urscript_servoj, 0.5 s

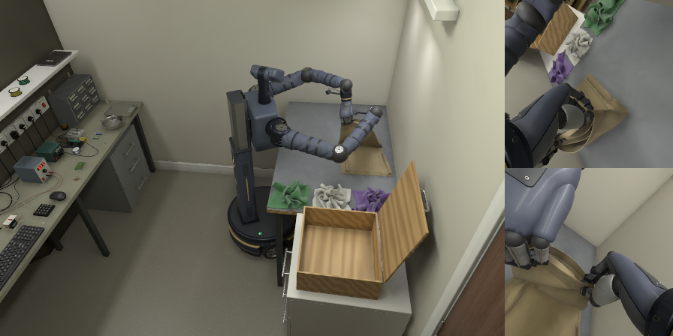R joints 85 48 -66 81 106 -67 -29, 622 -192 209, 9 18 -98, 49 85 20, 0, tips 16 32 124, 22 47 125, 5 46 125, -13 47 122, -28 49 109. L joints 104 0 -86 69 113 -79 -52, 500 -130 210, 27 16 -95, 46 84 27, 0, tips 16 -49 123, 20 -62 124, 2 -49 126, -13 -51 122, -27 -53 109. Torso joints 590. Base. Camera -425 -1773 1517, 15 73 -67, 96 -26 -7
servoj([1.4786, 0.8352, -1.1448, 1.4162, 1.8578, -1.1651, -0.5101]) # right
rq_move(255) # right
set_thumb([0.016, 0.032, 0.124]) # right
set_index([0.022, 0.047, 0.125]) # right
set_middle([0.005, 0.046, 0.125]) # right
set_ring([-0.013, 0.047, 0.122]) # right
set_little([-0.028, 0.049, 0.109]) # right
servoj([1.8228, -0.0082, -1.4971, 1.2024, 1.9712, -1.3745, -0.9116]) # left
rq_move(255) # left
set_thumb([0.016, -0.049, 0.123]) # left
set_index([0.020, -0.062, 0.124]) # left
set_middle([0.002, -0.049, 0.126]) # left
set_ring([-0.013, -0.051, 0.122]) # left
set_little([-0.027, -0.053, 0.109]) # left
set_torso([0.590])
set_base([0.000, 0.000, 0.0000])

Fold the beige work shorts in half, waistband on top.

servoj([1.4909, 0.6848, -1.1439, 1.3184, 1.8430, -1.1798, -0.5455]) # right
rq_move(254) # right
set_thumb([0.020, 0.069, 0.106]) # right
set_index([0.018, 0.027, 0.114]) # right
set_middle([0.005, 0.036, 0.120]) # right
set_ring([-0.012, 0.048, 0.121]) # right
servoj([1.8150, 0.1154, -1.4933, 1.3075, 1.9514, -1.3728, -0.8466]) # left
set_thumb([0.020, -0.082, 0.102]) # left
set_index([0.020, -0.047, 0.119]) # left
set_middle([0.005, -0.037, 0.119]) # left
set_base([0.000, 0.000, -0.0882])
